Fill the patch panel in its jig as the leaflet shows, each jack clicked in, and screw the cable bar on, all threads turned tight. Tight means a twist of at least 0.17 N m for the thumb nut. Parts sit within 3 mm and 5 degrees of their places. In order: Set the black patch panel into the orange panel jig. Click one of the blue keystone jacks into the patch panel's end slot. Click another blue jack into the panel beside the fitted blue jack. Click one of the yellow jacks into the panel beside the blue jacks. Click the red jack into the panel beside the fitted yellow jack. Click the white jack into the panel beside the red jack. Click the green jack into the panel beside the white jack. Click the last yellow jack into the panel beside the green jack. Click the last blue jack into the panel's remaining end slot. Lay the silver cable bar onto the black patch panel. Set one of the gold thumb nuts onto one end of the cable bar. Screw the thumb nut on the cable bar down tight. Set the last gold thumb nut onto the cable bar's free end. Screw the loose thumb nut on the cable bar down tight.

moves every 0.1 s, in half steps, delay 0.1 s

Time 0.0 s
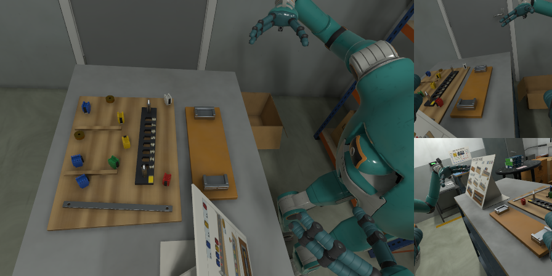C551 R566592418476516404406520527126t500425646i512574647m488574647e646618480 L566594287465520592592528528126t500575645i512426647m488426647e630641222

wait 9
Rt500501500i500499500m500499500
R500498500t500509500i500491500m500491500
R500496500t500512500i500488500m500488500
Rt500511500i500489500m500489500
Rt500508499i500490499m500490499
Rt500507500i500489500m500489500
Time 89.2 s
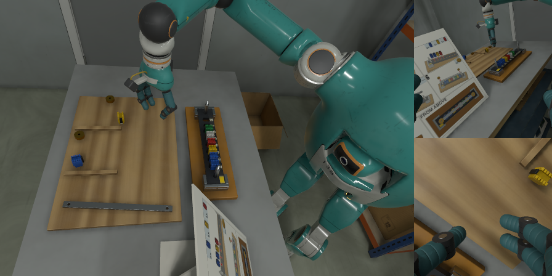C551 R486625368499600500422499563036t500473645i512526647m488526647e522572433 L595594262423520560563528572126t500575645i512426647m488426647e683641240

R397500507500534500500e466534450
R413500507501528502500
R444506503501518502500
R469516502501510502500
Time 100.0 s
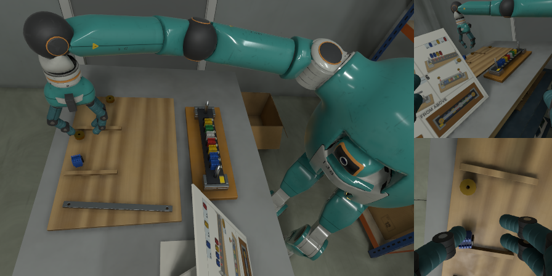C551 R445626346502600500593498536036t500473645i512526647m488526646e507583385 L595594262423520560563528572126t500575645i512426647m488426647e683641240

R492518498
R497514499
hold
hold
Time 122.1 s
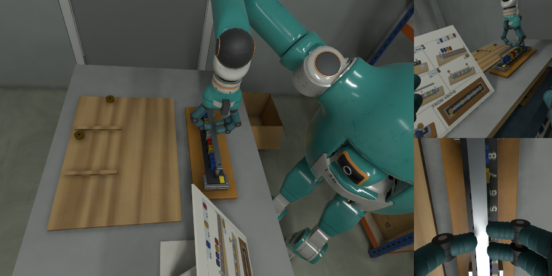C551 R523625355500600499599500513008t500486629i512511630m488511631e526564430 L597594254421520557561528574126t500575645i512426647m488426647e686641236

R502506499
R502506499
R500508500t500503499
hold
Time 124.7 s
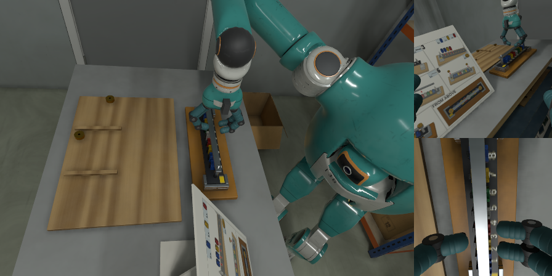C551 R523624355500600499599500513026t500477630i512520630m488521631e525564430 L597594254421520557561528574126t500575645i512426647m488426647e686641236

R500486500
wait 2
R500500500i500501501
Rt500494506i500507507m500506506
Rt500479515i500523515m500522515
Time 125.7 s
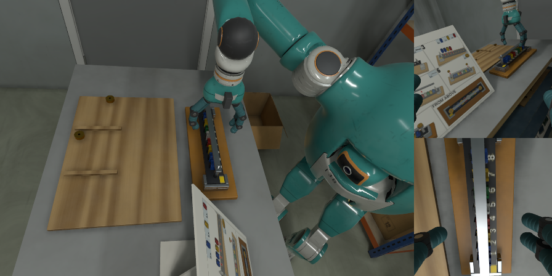C551 R523620355500600499599500513095t500445648i512558649m488557649e525564430 L597594254421520557561528574126t500575645i512426647m488426647e686641236

Rt500491498
hold
R498498501t500503499i500497499m500497499
R489494504500492500500t500512500i500489500m500489500
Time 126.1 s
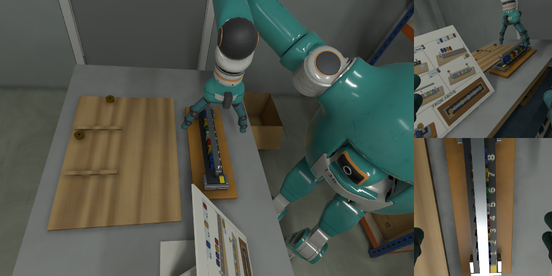C551 R523620355500600499599500513126t500426646i512573647m488573647e525564430 L597594254421520557561528574126t500575645i512426647m488426647e686641236

R474490511500482500500i500489500m500489500
R447494524500464500500t500510500i500489500m500489500
R420498538500444500500t500507500i500489500m500489500e521496520
R400500547500430500500t500506500i500489500m500489500e517500518
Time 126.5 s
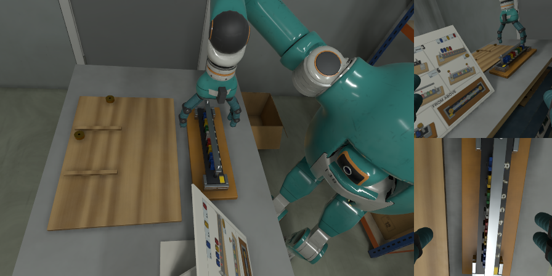C551 R517618357500600499596500527107t500438646i512562647m488562647e528563432 L597594254421520557561528574126t500575645i512426647m488426647e686641236

R390500550501422502500t500505500i500489500m500489500
R388500554502420503500t500505500i500489500m500489500
R388504554501418502500t500507500i500489500m500489500
R387516552501418502500t500508500i500489500m500489500
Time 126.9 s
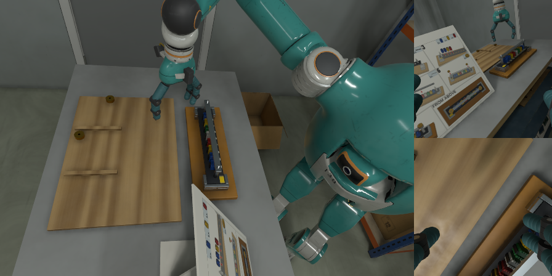C551 R495618368501600499568500574088t500444646i512549647m488549647e530563434 L597594254421520557561528574126t500575645i512426647m488426647e686641235

R385532553502418503500t500509500i500489500m500489500
R387550552502418503500t500509500i500488500m500488500
R389560551501418502500t500508500i500488500m500488500
R396556547503424501500t500508499i500489499m500489499
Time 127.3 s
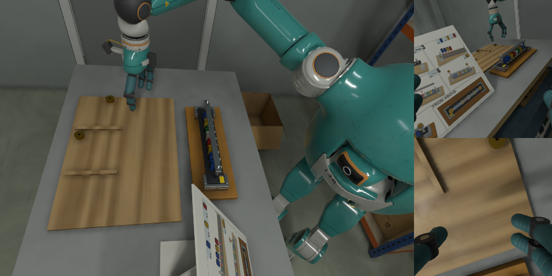C551 R470624380501600499514501599066t500454646i512536647m488536647e525566430 L597594254421520557561528574126t500575645i512426647m488426647e686641235

R408546540502434503500t500510499i500494499m500494499
R436528528502454503500t500512500i500495500m500496500
R462512518501472502500t500512500i500498500m500498500
R482504506501486502500t500501500i500498500m500498500
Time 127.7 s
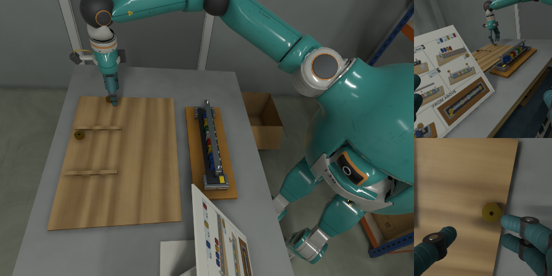C551 R451634389501600500467500594045t500465645i512527646m488527646e517574423 L597594254421521557561528574126t500575645i512426647m488426647e686641235

Rt500504499i500495499m500494499
Ri500499500m500499500
Rt500507499i500498500m500498500
Rt500502500i500502500m500502500
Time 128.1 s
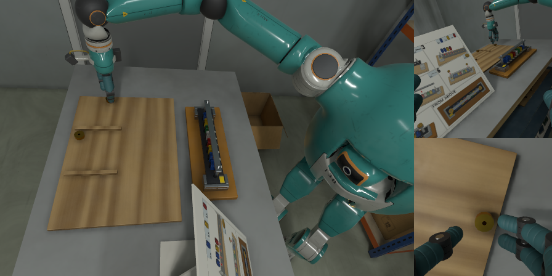C551 R449635389500600500461500592035t500471645i512523646m488523646e516575421 L597594254421520557561528574126t500575645i512426647m488426647e686641235

R500508500t500501500i500499500m500499500
R499514498i500502500m500502500
R499514498498498501500
R500510500
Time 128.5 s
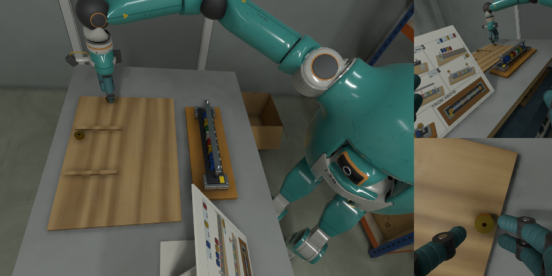C551 R449636389500600500462500592033t500474645i512524646m488524646e516575421 L597594254421520557561528574126t500575645i512426647m488426647e686641236

R500510500500500500500
R500514500
R500516500
R500514500
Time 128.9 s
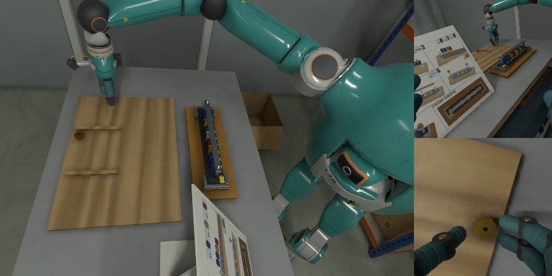C551 R449639389500600500461500592035t500473645i512525646m488525646e516575421 L597594254421520557561528574126t500575645i512426647m488426647e686641236

R500508500
hold
hold
R500500500t500503500i500497500m500496500
Ri500496500
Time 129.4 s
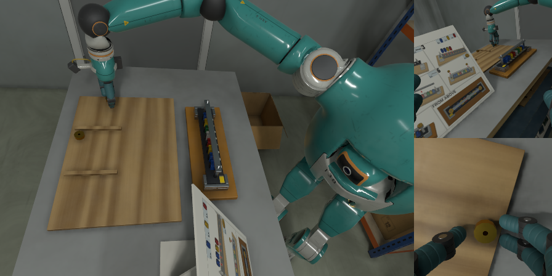C551 R449641389500600500461500592035t500473645i512525646m488525646e516576422 L597594254421520557561528574126t500575645i512426647m488426647e686641236

Rt500504500i500496500m500496500
Rt500504500i500496500m500496500
Ri500496500m500496500
Rt500503500i500496500m500496500
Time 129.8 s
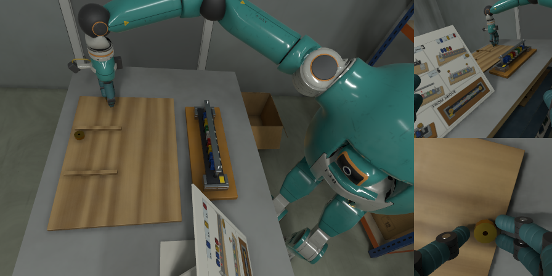C551 R449641389500600500461500592026t500478645i512521646m488520646e516576422 L597594254421520557561528574126t500575645i512426647m488426647e686641236

Rt500503500i500496500m500496500
Rt500503500i500496500m500496500
Rt500503500i500496500m500496500
Rt500499500i500496500m500500501
Rt500502499i500499499m500498499
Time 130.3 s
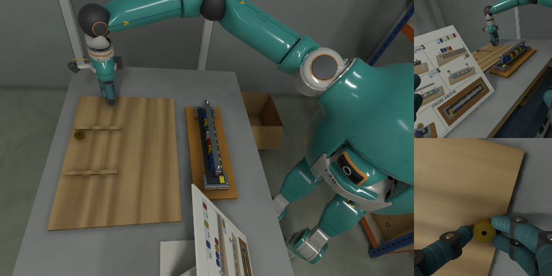C551 R449641389500600500461500592019t500481645i512517646m488517647e516576422 L597594254421520557561528574126t500575645i512426647m488426647e686641236

Rt500506498i500496498m500495498
Rt500510497i500495498m500493497
Rt500507498i500496499m500496499
Rt500507498i500495499m500495499
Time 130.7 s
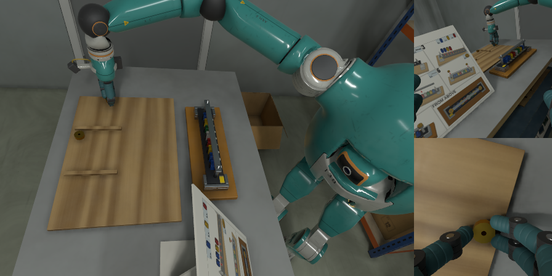C551 R449641389500600500461500592017t500482645i512516646m488516646e516576421 L597594254421520557561528574126t500575645i512426647m488426647e686641236

Rm500495498
Ri500494498m500494498
Rt500507498m500493498
Ri500494498
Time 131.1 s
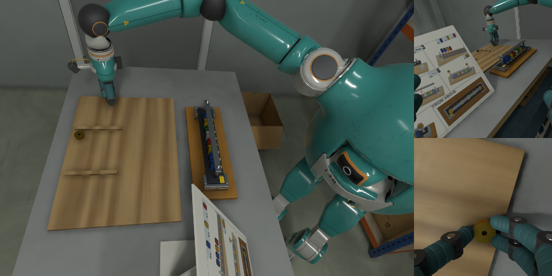C551 R449641389500600500461500592017t500482645i512516646m488516646e516576421 L597594254421520557561528574126t500575645i512426647m488426647e686641236

Rt500508497
R500498500i500493498
R500494500
R500484500
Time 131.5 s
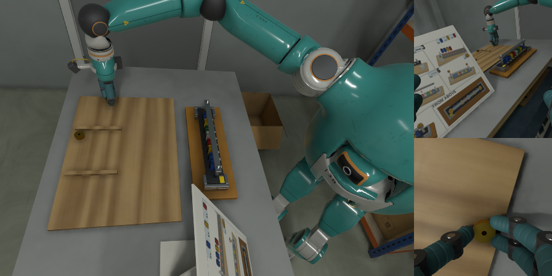C551 R449640389500600500461500592017t500482645i512516646m488515647e516576421 L597594254421520557561528574126t500575645i512426647m488426647e686641236

R502470499t500509497
R508448498500494500500
R520428498500484500500m500493497
R545418497500464500500i500492497
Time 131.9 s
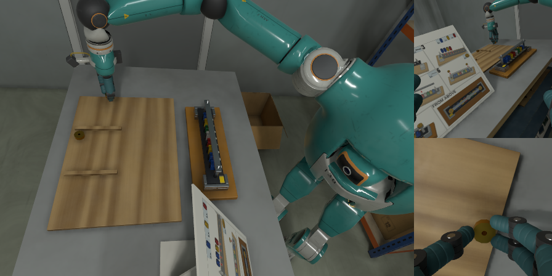C551 R449636389500600500460500592016t500482645i512516646m488516647e517574422 L597594254421520557561528574126t500575645i512426647m488426647e686641236

R570418494499444498500m500492497
R593424489501426497500
R605434489501416497500e552468549
R611456488499412498500
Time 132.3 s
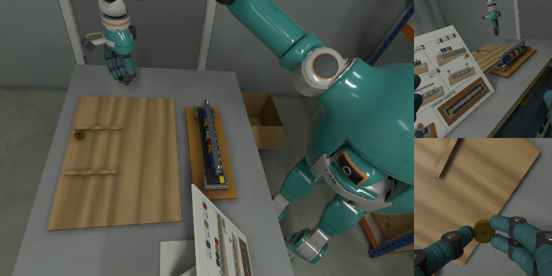C551 R463617387499600500428500569016t500482645i512515646m488515646e525566430 L597594254421520557561528574126t500575645i512426647m488426647e686641236

R611480488499410498500
R614496489501410497500
R613500487501410497500
R613500487500410496500e549500536
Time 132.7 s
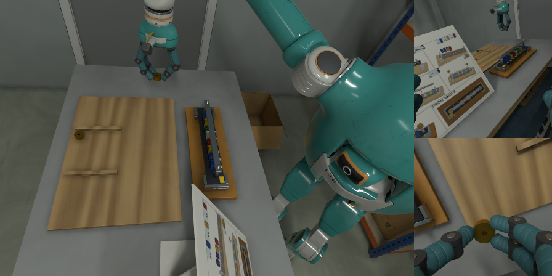C551 R487610385499600500401499510016t500482645i512515646m488515646e538561440 L597594254421520557561528574126t500575645i512426647m488426647e686641236

R611500488498412497500e543508533
R602506489499418498500e538510529
R589508490499430498500
R562508491501450497500
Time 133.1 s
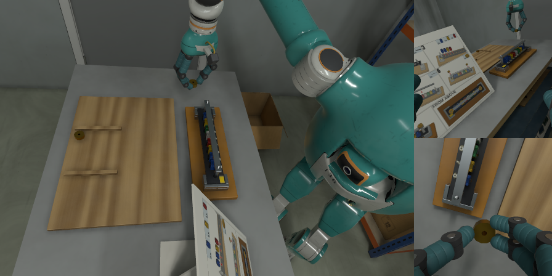C551 R511611383499600500414499448016t500482645i512515646m488515646e548561448 L597594254421520557561528574126t500575645i512426647m488426647e686641236

R535504496501470497500
R515504498
R504502500499496498500
hold
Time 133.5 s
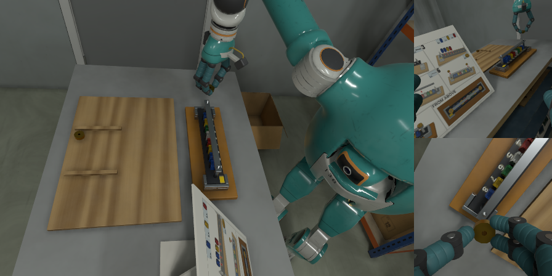C551 R520612382499600501430500428016t500482645i512515646m488515646e551562449 L597594254421520557561527574126t500575645i512426647m488426647e686641236

hold
R499510498
R501520497
R502524499
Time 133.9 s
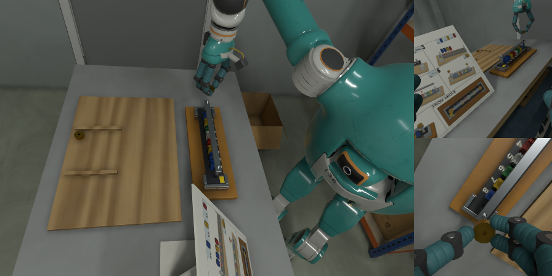C551 R520613382500600500431500428016t500482645i512515646m488515646e551562449 L597594254421520557561528574126t500575645i512426647m488426647e686641236

R500520500
R500514500t500510496m500493498
R500510500
R500512500
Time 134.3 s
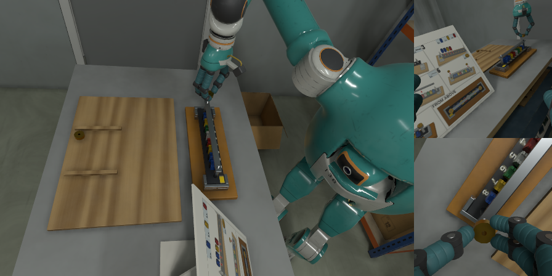C551 R520617382500600500431500428016t500482645i512515646m488515646e551562449 L597594254421520557561528574126t500575645i512426647m488426647e686641236

R500514500
R500512500
R500508500
R500508500
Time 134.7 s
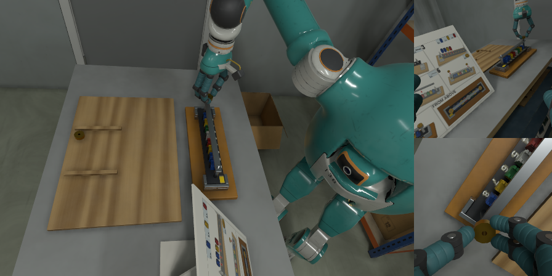C551 R520620382500600500431500428016t500483645i512515646m488516647e551562449 L597594254421520557561528574126t500575645i512426647m488426647e686641236

R500508500
hold
hold
hold
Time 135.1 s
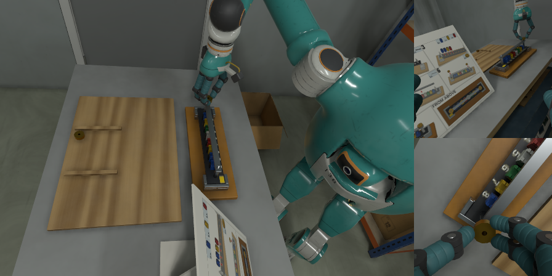C551 R520621382500600500431500428016t500483645i512515646m488516647e551562449 L597594254421520557561528574126t500575645i512426647m488426647e686641236

R500504500
R500508500500508500500
R502506499500548500500
R502502499500592500500e503492498
R502502499499612498500
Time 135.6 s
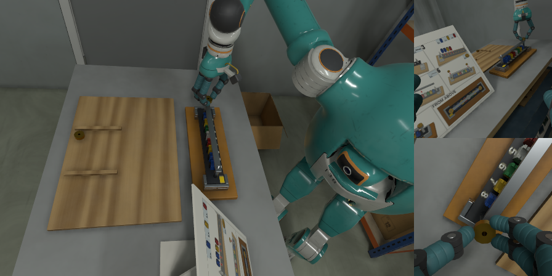C551 R520622382500600500421500439016t500483645i512515646m488516647e552561449 L597594254421520557561528574126t500575645i512426647m488426647e686641236

R500504500499616498500
R500504500500618500500
R502502499500618500500e508482493
R500502500499618498500
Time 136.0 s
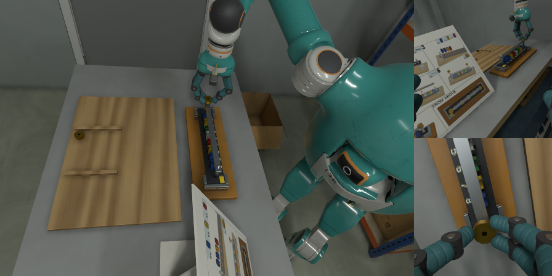C551 R520622381500600500402500518016t500482645i512515646m488516647e553557448 L597594254421520557561528574126t500575645i512426647m488426647e686641236

R500502500499618498500
R500502500499618498500
R500502500499618498500e508478490
R500502500500618500500
